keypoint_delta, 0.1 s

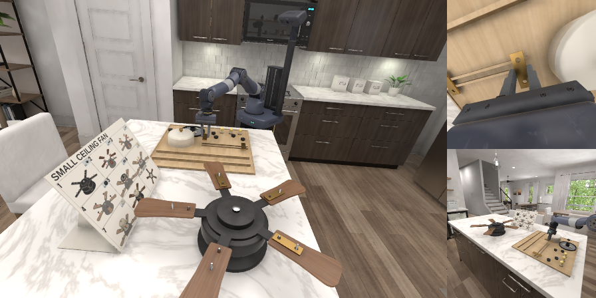R -65 544 1164, 0 99 -15, -100 1 3, 25. Base. Camera 614, 3 47 88, 100 -7 0

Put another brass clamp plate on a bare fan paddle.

R476463525490500501510500500 B500500500
